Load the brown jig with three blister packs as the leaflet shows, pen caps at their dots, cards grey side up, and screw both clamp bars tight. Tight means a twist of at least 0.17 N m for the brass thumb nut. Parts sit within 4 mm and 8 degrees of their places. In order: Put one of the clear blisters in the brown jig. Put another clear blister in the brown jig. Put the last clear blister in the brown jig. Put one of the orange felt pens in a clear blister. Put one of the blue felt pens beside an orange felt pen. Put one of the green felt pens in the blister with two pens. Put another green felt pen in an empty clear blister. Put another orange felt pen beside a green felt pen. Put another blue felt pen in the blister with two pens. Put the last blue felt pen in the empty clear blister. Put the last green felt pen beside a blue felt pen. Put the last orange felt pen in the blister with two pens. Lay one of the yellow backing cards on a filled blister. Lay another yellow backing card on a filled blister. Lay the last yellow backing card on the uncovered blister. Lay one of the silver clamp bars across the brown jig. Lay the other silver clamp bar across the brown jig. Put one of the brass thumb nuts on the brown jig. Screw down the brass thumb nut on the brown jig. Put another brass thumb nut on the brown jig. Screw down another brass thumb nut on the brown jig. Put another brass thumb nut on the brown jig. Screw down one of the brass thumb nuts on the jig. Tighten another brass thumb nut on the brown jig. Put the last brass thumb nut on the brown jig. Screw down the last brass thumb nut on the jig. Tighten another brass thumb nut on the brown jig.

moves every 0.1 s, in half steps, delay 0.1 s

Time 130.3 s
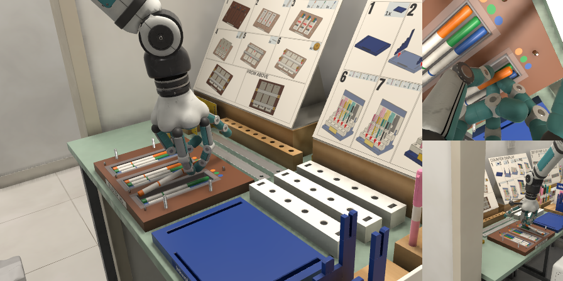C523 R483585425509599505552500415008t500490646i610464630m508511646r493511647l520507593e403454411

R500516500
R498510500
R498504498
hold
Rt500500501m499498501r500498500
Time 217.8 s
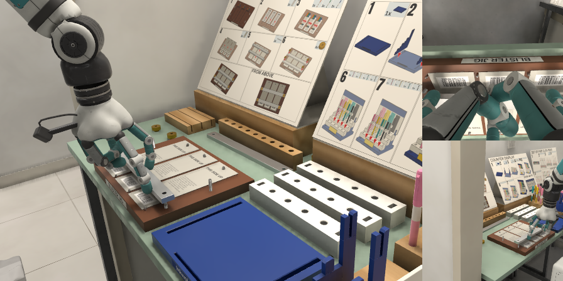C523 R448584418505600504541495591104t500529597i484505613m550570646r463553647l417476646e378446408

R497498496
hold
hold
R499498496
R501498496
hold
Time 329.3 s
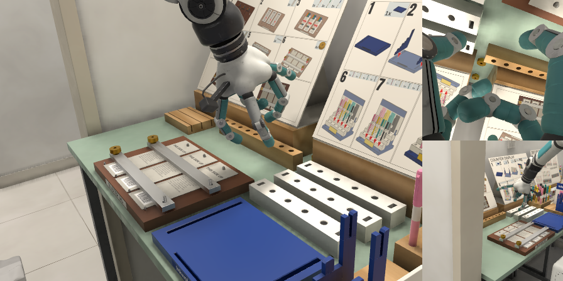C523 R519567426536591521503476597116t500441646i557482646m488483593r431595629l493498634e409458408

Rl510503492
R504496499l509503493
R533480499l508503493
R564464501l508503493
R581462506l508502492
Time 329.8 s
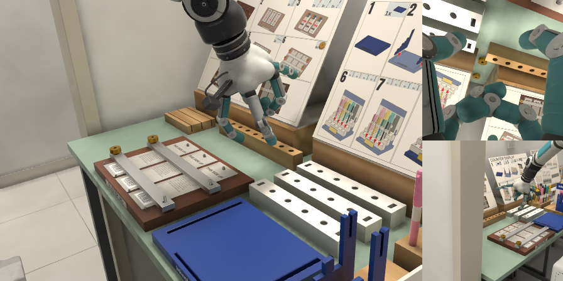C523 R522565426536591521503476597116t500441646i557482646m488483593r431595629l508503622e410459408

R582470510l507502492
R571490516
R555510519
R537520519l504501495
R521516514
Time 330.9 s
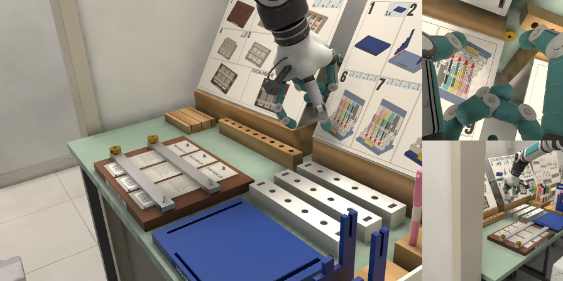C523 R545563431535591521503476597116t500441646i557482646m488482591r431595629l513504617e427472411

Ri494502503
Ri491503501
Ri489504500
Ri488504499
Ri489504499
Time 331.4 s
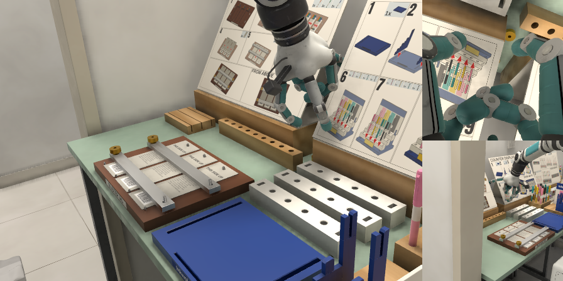C523 R545563432535591521503476597116t500441646i544486648m488482591r431595629l513504617e427472411

Ri489504499
Ri489503499
Ri489503498
Ri489503498
Ri489504497
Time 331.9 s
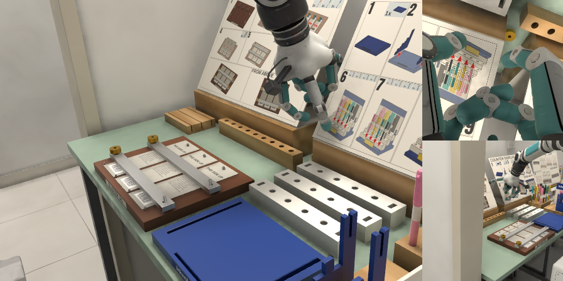C523 R545563432535591521503476597116t500441646i528491647m488482591r431595629l513504617e427472411

R496498503i489504497
R488498513i489504496
R481496524i489503496
R481496526i490503495
R484498522i490503495
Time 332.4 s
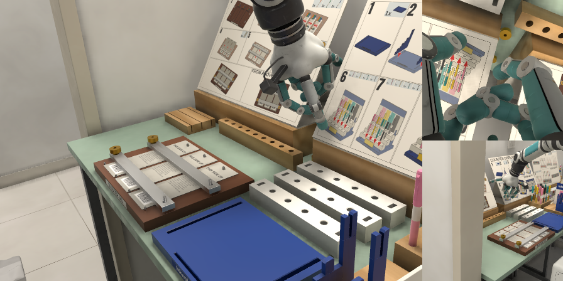C523 R543563434536591521503476597116t500441646i512496642m488482591r431595629l513504617e425471412

R486500519i490503495
R486498519i491503495
R486498519i491503495
R486498519i491503495r500501499
R486498521r500502499
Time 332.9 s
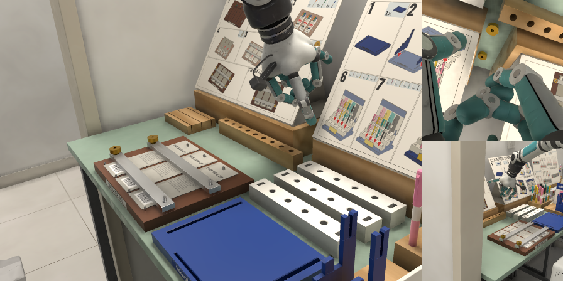C523 R540563440536591521504476597116t500441646i499500636m488482591r431595629l513505617e423469414

R486498519t500501500
R490498510t500502500i496503496r500503498
R498498498
R517498472t500502499r501500500
R532498446r501498501
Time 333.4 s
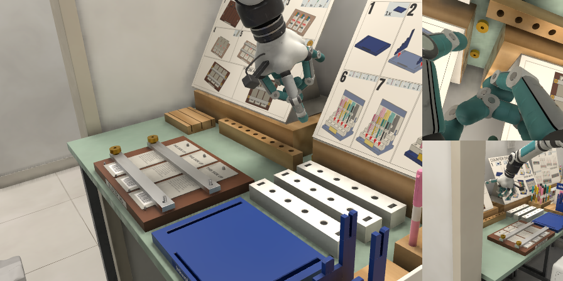C523 R537563443536591521504476597116t500442646i496500635m488482591r431597628l513506617e422468415

R539498433r500499501
R538498435
R525498454
R515498472
R509498482
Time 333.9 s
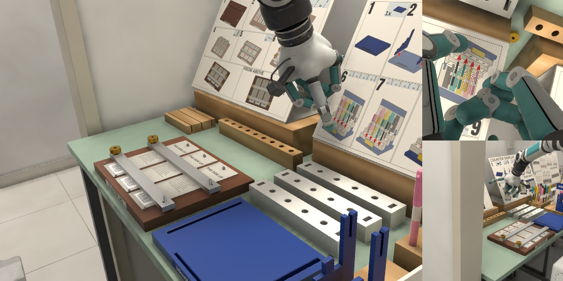C523 R546563430535591521503476597114t500444645i496500635m488482591r432596629l513506617e428473410

R509496484
R509496484r500497501
R509498482r499496501
R509498482r499495501
R509498482r498497500
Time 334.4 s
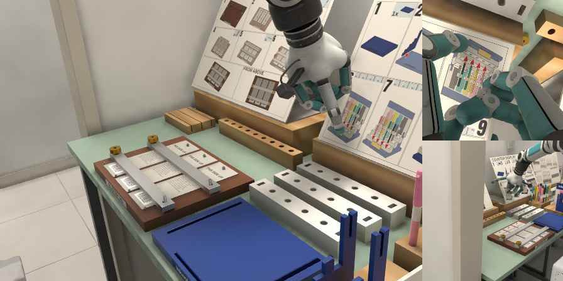C523 R549563424535591521503476597113t500444645i496500635m488482591r432593631l513506617e429475408

R509498482r496502498
R507498484r497504497
R504498491r499505497
R500498498r501506496
R492498510r502506496
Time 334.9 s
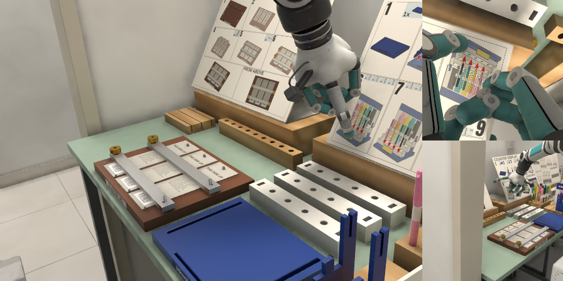C523 R551563420535591521503476597114t500444645i496500635m488482591r430594630l513506617e431477406

R487496517r501503498
R489496515r499500499
Rr497499499
hold
Rr498500499
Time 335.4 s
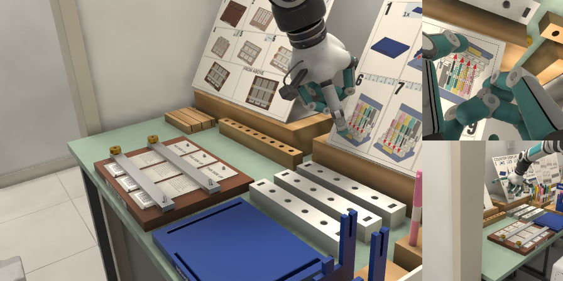C523 R550563423536591521503476597113t500444645i496500635m488482591r432594630l513506617e430476407

R494496501
R476490513
R454480524
R436464517
R431458504
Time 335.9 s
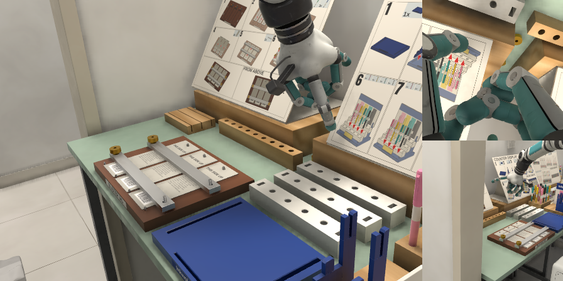C523 R543561426536591521503476597113t500444645i496500635m488482591r432594630l513506617e426471408

R454470497
R484490499
R498500500
hold
Rt500504500
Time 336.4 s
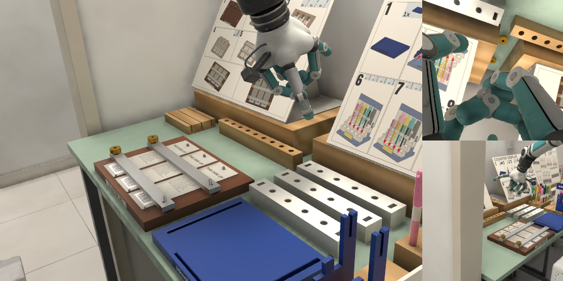C523 R536556426536591521503476597113t500444645i496500635m488482591r432594630l513506617e418464408

Rt500518501
Rt500504507
Rt500505506
Rt500506505
Rt500513502
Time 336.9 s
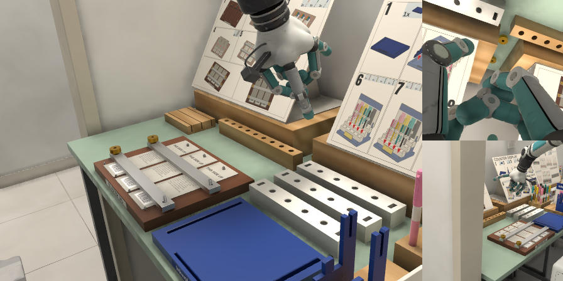C523 R536556426535591521503476597108t500452652i496500635m488482591r432594630l513506617e418464408

Rt500517500
Rt500520497
Rt500522495
Rt500522493
Rt500519493
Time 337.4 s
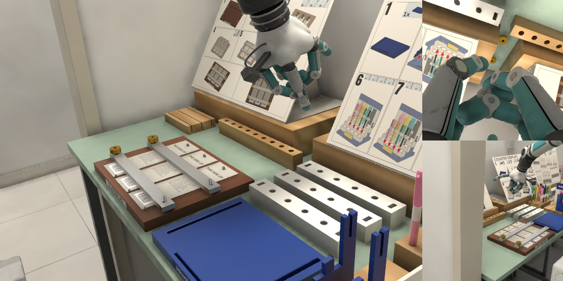C523 R536556426535591521503476597088t500481649i496500635m488482591r432594630l513506617e418464408

hold
Rt500507497
R492496500
R463482508502504502500
R436470517506510501500
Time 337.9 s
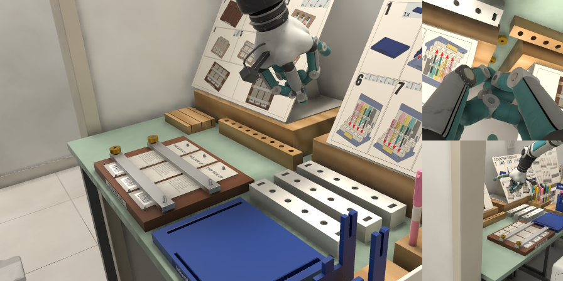C523 R535556427535591521504476597081t500493646i495502634m488482591r432594630l514507616e417464408

R449474519515528505500
R479488517526546509500
R503500516531554512500
R511502512533556512500
R515504511533556512500
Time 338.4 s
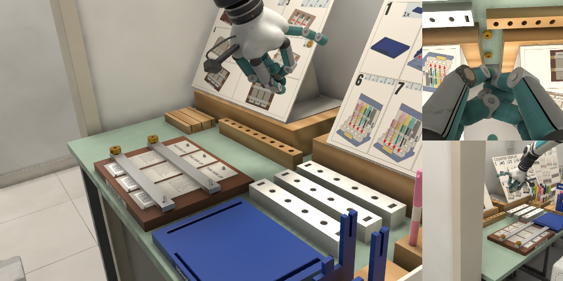C523 R527552432538589526538459583081t500493646i495502634m488482591r432594630l514507616e409458409

R516504509533556512500
R516504509533556514500
R516502509533556514500
R516502509533554514500
R516504509535554513500
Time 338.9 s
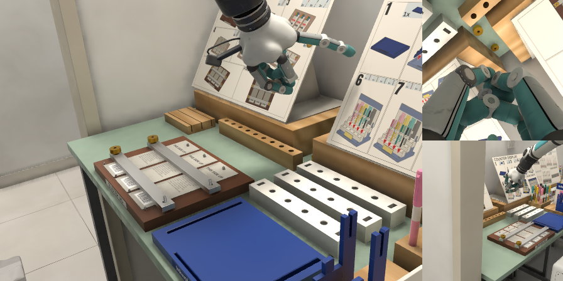C523 R532553435543584532577447537081t500493646i495502634m488482591r432594630l514507616e412459409

R516504509536554515500
R514504509536554515500
R516502509536554515500
R514502509536552515500
R517502511536552515500
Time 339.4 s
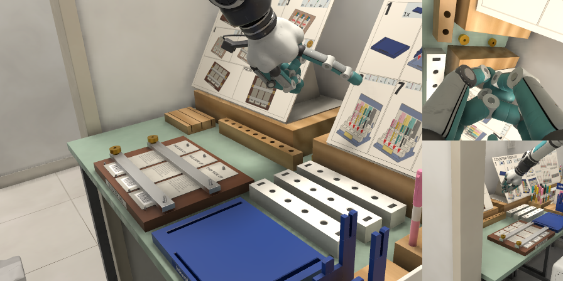C523 R537554437549580536587457477081t500493646i495502634m488482591r432594630l514507616e414461409

R515504511538552517500
R517504511538552517500
R516504509538550517500
R514504509538550517500
R515504511539550519500
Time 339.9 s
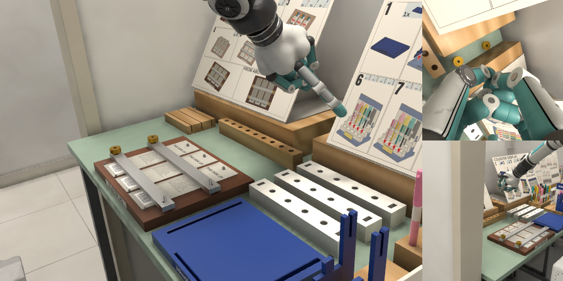C523 R542556440555575538568487428081t500493646i495502634m488482591r432594630l514507616e417463410

R515504511541550518500
R516502509541550518500
R516502509541548518500
R517504511541548518500
R517504511541548518500
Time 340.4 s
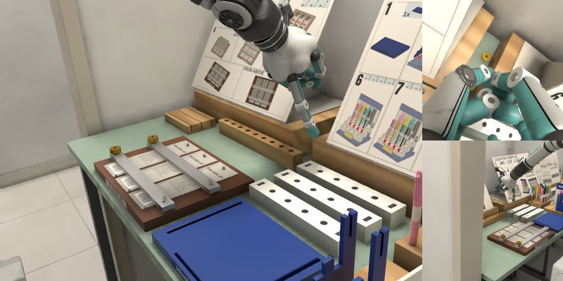C523 R547557443559571539532523408081t500493646i495502634m488482591r432594630l514507616e419465411

R517502511541548518500
R521504514538544517500
R526506515531536514500
R517504511520520506500
R505500503507508503500
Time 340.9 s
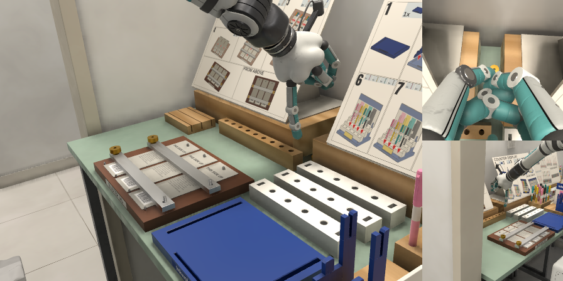C523 R553559447564567537487558420081t500493646i495502634m488482591r432594630l514507616e423469413

hold
hold
R505504505504500499500
R512510510506500499500
R515512511508500498500
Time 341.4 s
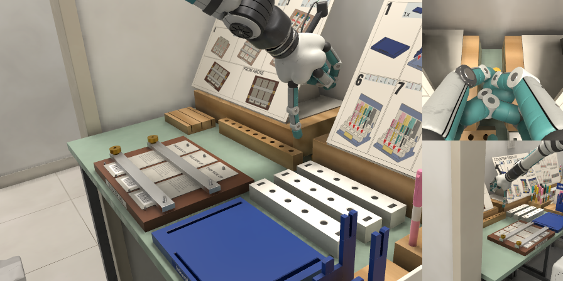C523 R555560448565566538485560422081t500493646i495502634m488482591r432594630l514507616e424470413

R510508510511500496500
R506502507514500489500
R501500504516500487500
R498500500517500484500
R498500500519500482500
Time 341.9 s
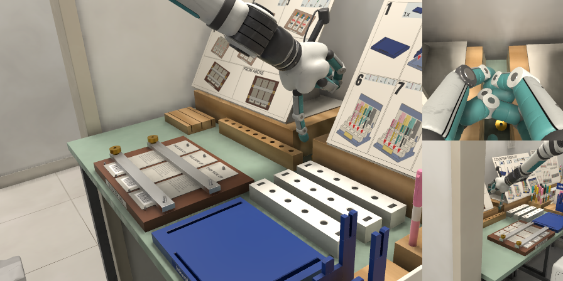C523 R557561450569556545490570429081t500493646i495502634m488482591r432594630l514507616e427473413

R504504501517502484500
R514508507511502494500
R512508508506500501500
R505502505
hold
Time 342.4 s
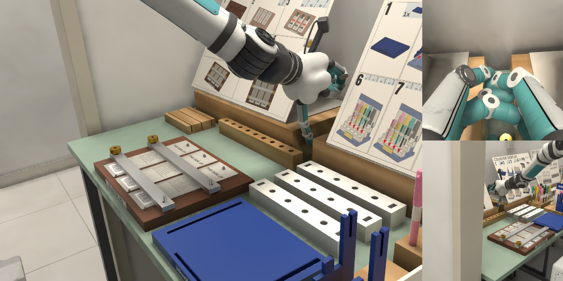C523 R559563452573546550495577437081t500493646i495502634m488482591r432594630l514507616e430476412

hold
R498500498
R493512497
R491524494
R493526495
R498524498
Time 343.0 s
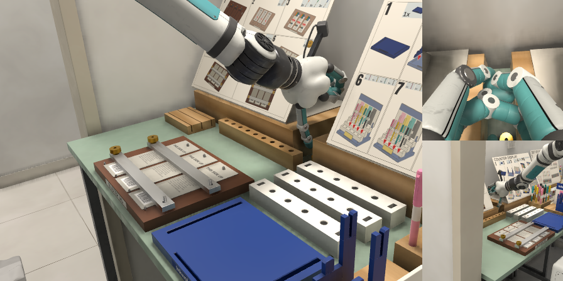C523 R559566451573546550495577437081t500493646i495502634m488482591r432594630l514507616e431477412

R498522500
R498518498498500498500
R498510498495500497500
R498502498495500497500
R500502498493500495500r500503498
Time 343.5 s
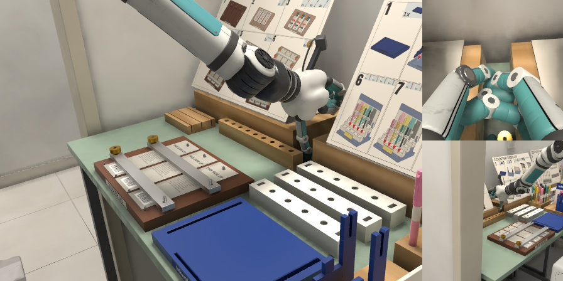C523 R558571451574546549495576436081t500493646i495502634m488482591r431593630l514507616e432479412

R500502498493500493500r500505497
R500502498493500493500r501506497
R499502496493500495500r501507497
R499502496495500495500r501507496
R499502496495500495500r501506496
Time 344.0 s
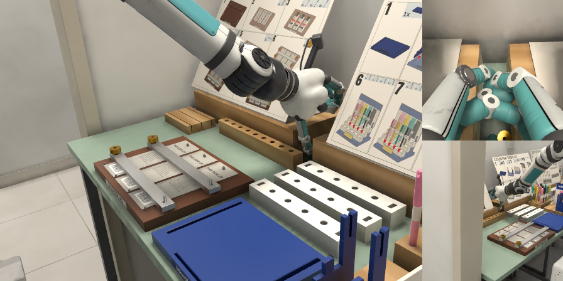C523 R558571451575547546498573431081t500493646i495502634m488482591r432594631l514507616e432478413

R499500496r503503498
R501498496
R501494496r504501501
R501492496r504499502
R499488496r503500502
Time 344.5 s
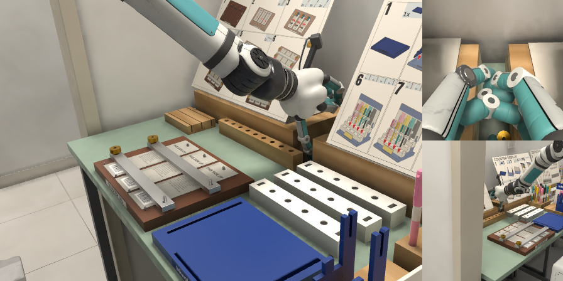C523 R558571451576547545498572430081t500493646i495502634m488482591r432595630l514507616e432478414

R499488496r503500501
R501490496r502502500
R501492496r502503499
R499492494r501504498
R499492494r501504498
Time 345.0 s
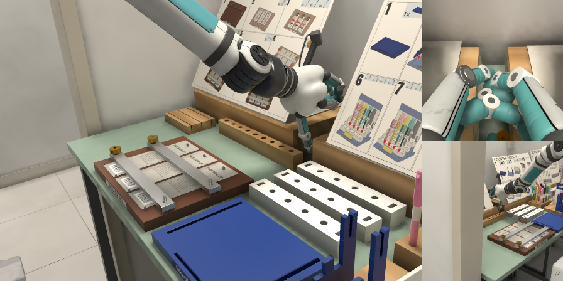C523 R559569451576546545498572430080t500493646i495502634m488482591r432593631l514507616e431477413

R499492496496498499500r502504498
R501492496
R501490496r505503500
R501490496497498496500
R501492496r506503501
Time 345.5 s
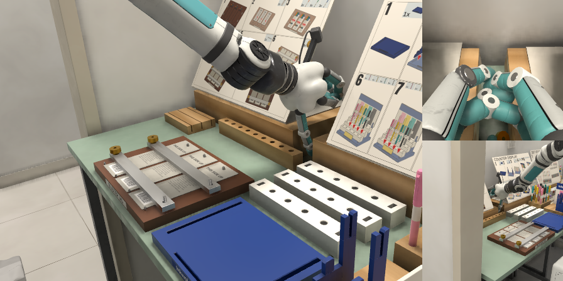C523 R559568451576547545498571430081t500493646i495502634m488482591r431594629l514507616e430476413

R501494496495498497500
hold
R499496494
R499496494500498500500r503504498
R498496500505498503500r497500499
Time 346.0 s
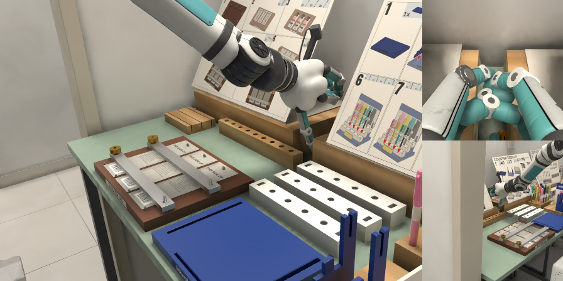C523 R559567451576546545499571429080t500493646i495502634m488482591r436595632l514507616e430476413

R503496504507500505500r494497499
R506494507507500503500r494498499
R505494505r498499499
Rr500501499
hold
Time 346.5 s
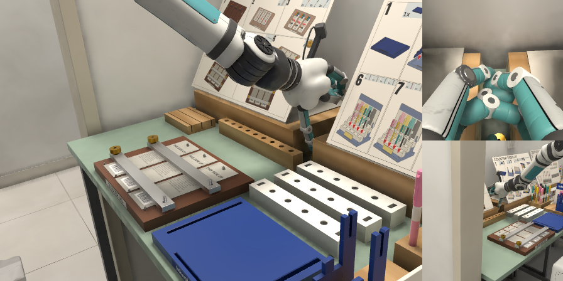C523 R560566452575546547497574433081t500493646i495502634m488482591r431594630l514507616e431477413

hold
R494502499509500506500
R489508498517500511500
R491514498
R496516499
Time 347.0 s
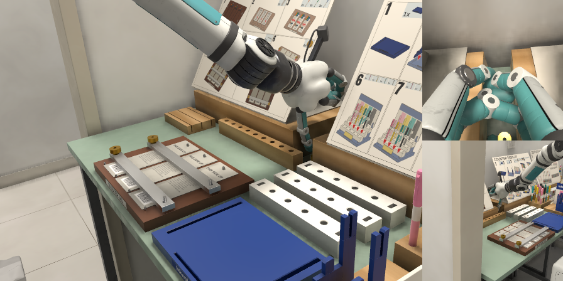C523 R559567452573546551494578438081t500493646i495502634m488482591r431594630l514507616e431477412

R498516500
R500516498
R500510498498500498500
R500502498493500495500
R500500498491500494500r500502499
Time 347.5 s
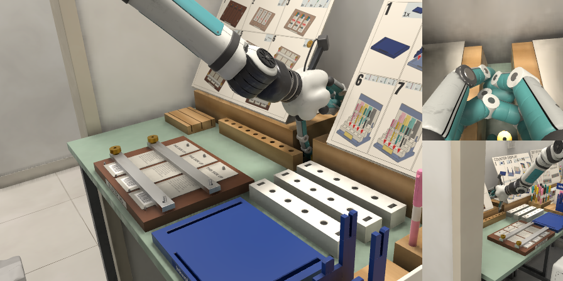C523 R559571452573546550494577437081t500493646i495502634m488482591r431593630l514507616e433479412

R499500496491500494500r500504498
R499500496490500492500r500505497
R499500496490500492500r501506497
R500502498r502504498
R500502498495500497500r503502500
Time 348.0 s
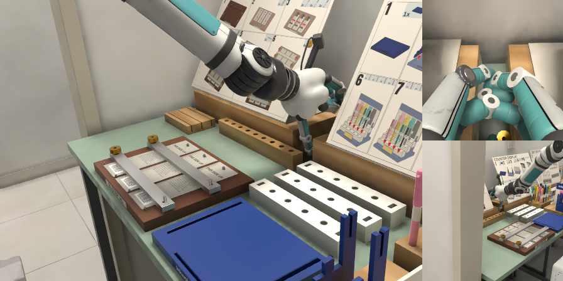C523 R559571451575547546498573431081t500493646i495502634m488482591r432595630l514507616e432479413

R500500498r502503499
R502496498r502501500
R501494496499498496500r501501499
R499492496r500501499
R499490496r501500500
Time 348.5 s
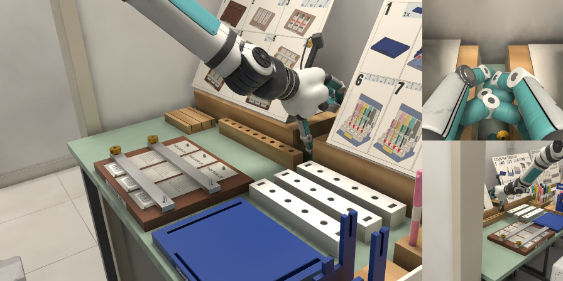C523 R559571451576546546498572430080t500493646i495502634m488482591r432594631l514507616e432478414

R499490496r502499501
R499490496r503499501
Rr503500501
R500492498r503502500
R500492498r503504499
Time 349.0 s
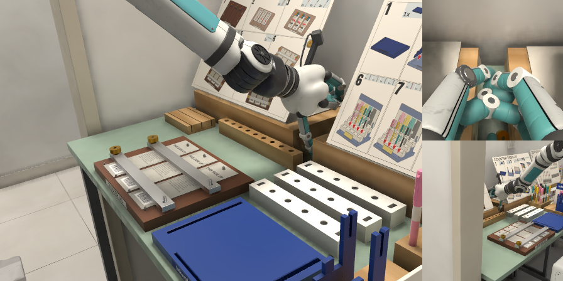C523 R559569451576546546499572430079t500493646i495502634m488482591r432592631l514507616e431478413

R500490498r502507497
R499492496r501507496
R499494496495500497500r501507496
R499494496r501505497
R499494496r502503499
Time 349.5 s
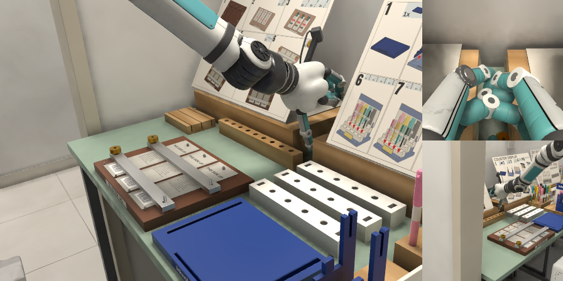C523 R559568451577546545499571430082t500493646i495502634m488482591r431596629l514507616e431477414

R499494494496498499500r504500502
R501496494495498497500r504499502
R501498494493498495500
R501500494493498495500r503500501
R501500496493498495500r505501501
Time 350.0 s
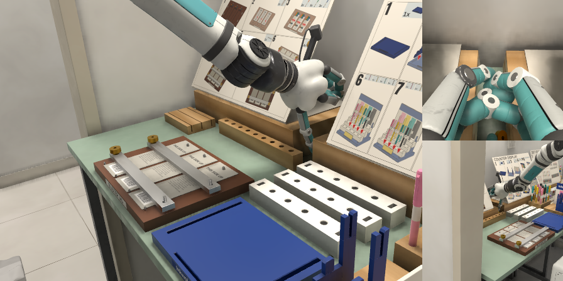C523 R559567451577546544499570428080t500493646i495502634m488482591r431592631l514507616e430476414

R501500494493498495500r506503501
R501500494493498495500r507505500
Rr506507499
Rr505508497
Rr505509496
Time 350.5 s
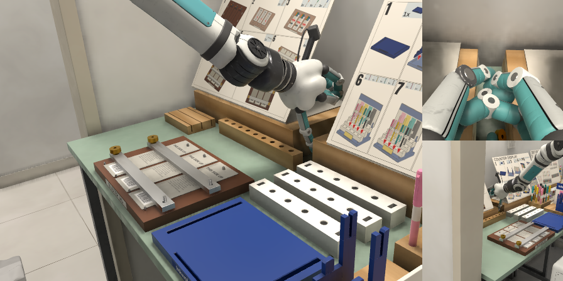C523 R559567451578547543499568427080t500493646i495502634m488482591r433593632l514507616e430476414

Rr503506497
Rr499503498
R502500498r495498499
Rr492495500
Rr493494500
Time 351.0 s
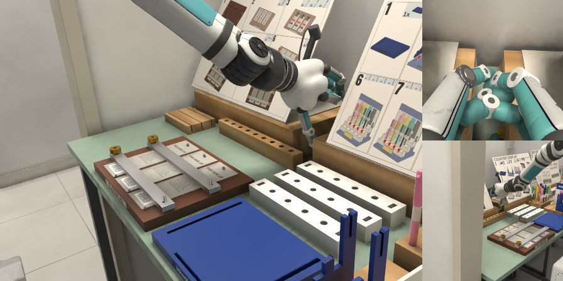C523 R559567450577547542500567425081t500493646i495502634m488482591r435596631l514507616e430476414

R500498500r493493500
R498496500504500499500r496496500
R498494500r501500500
R500494500504500501500r504505499
R502494502507500505500r504506499
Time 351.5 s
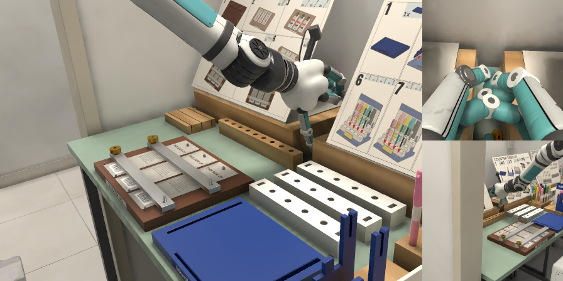C523 R559567451577546543501568426080t500493646i495502634m488482591r428589631l514507616e430476414

R505500505509500506500
R512506510r501502499
R519508512
R521508514
R517508511499500496500
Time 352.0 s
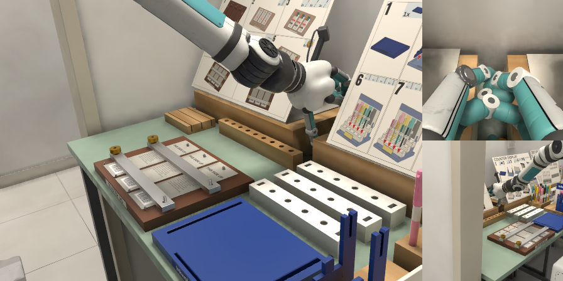C523 R562568453576547546499571430081t500493646i495502634m488482591r431594630l514507616e432479414

R507506505495500495500
R500504498491500494500
R499500496491500494500
R501500496493500495500
R503502493
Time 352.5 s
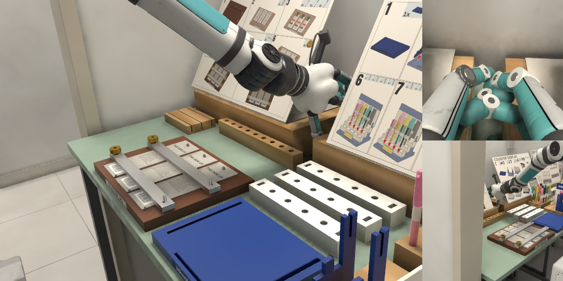C523 R565570454578546543502567426081t500493646i495502634m488482591r431595629l514507616e434482415

R502502489
R496500489r500502499
R490500490r500503498
R488498492r500503498
R488498492r500501500
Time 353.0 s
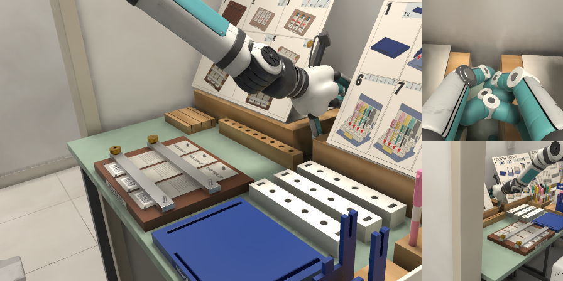C523 R564571451578546542502566425081t500493646i495502634m488482591r432595630l514507616e434481415

R486498493
R486498493r499498501
R488498492r498498500
R488498492
R486498493r500499500
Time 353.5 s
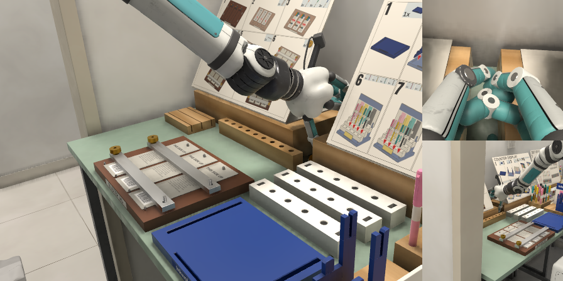C523 R562571450578546542502566425081t500493646i495502634m488482591r431593631l514507616e433479414

R488498492r502499501
R488498492502500502500r502500500
R490498492501500504500r501502499
R494500493500500508500r499504497
R497502496498500511500r498505497
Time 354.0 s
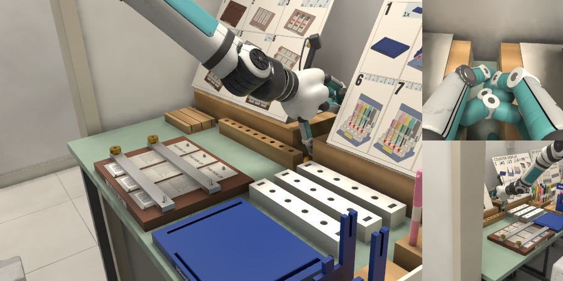C523 R559571448577547542500566425080t500493646i495502634m488482591r433593631l514507616e431478413

R500506498495500513500r497503497
R498508498495500515500r496503496
R497506496495502515500r495501497
R497506495493502516500r495500497
R494506493493502514500r494500497
